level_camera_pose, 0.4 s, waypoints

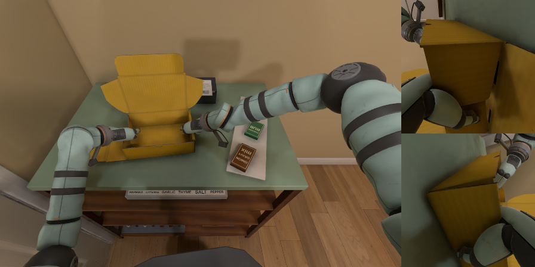R -32 519 450, -10 85 51, -99 -7 -8, 4, tips 9 30 104, 17 46 103, 3 48 104. L -253 502 429, -13 67 73, -98 1 -18, 0, tips 10 -33 105, 20 -46 106, 5 -46 105. Base. Camera 536, 1 76 65, 100 -1 0
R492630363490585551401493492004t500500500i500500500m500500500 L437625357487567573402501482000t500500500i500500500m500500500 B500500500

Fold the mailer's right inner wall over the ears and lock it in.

R492632363489584552401493491000t505519493i500491497m500496498 L436625356486565574402501482016t501510500i500491499m500490500
